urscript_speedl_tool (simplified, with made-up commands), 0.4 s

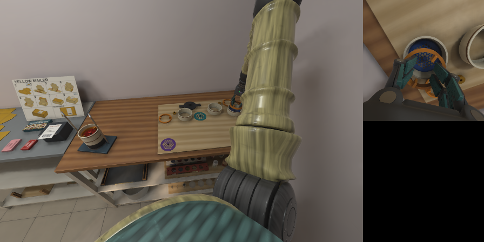R 406 601 798, -1 100 0, -83 -1 56, 53. Base. Head -44 43. Camera 678, -1 69 72, 100 2 0

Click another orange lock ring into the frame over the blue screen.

speedl(in_tool([0.011, 0.001, -0.011, 0.00, -0.01, 0.00]), a=5)
rq_move(134)
set_base([0.000, 0.000, 0.000])
set_head([0.00, 0.00])
